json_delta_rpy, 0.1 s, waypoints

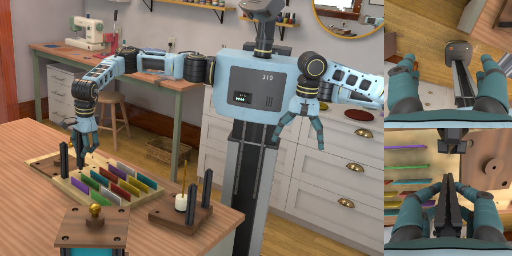R 382 -524 99, 1 0 -100, -46 -89 0, 13, tips 18 -14 130, 19 15 130, -19 5 127, -19 -6 127. L 370 168 277, 0 0 -100, 0 -100 0, 112, tips 19 66 131, 19 -66 131, -19 -66 131, -19 66 131. Base. Camera 1513 147 712, -90 -24 -36, -28 96 8

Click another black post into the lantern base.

{"right": {"position": {"x": 22.5, "y": 55.6, "z": 36.9}, "rotation": {"roll": 0.0, "pitch": 0.2, "yaw": -0.3}, "grip": 0.00, "thumb": {"thumb_x": 0.0, "thumb_y": 13.9, "thumb_z": -6.2}, "index": {"index_x": 0.0, "index_y": -22.7, "index_z": -10.3}, "middle": {"middle_x": 0.0, "middle_y": -12.7, "middle_z": -6.5}, "ring": {"ring_x": 0.0, "ring_y": 12.5, "ring_z": -7.3}}, "left": {"position": {"x": -0.4, "y": 1.1, "z": 0.0}, "rotation": {"roll": -0.1, "pitch": -0.1, "yaw": 0.0}}, "base": {"forward": 0.8, "left": -0.1, "turn_left": 0.0}}
